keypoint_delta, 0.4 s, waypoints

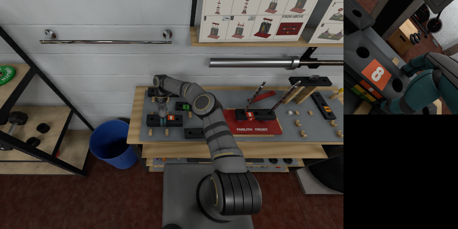R -42 736 440, 0 100 1, -3 1 -100, 47, tips 14 9 105, 17 67 105, 4 71 105. Base. Head 0 57. Camera 787, 0 84 54, 100 0 0

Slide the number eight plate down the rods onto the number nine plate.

R501474500499500486500500515t502542486i500473493m500482496 B500501500
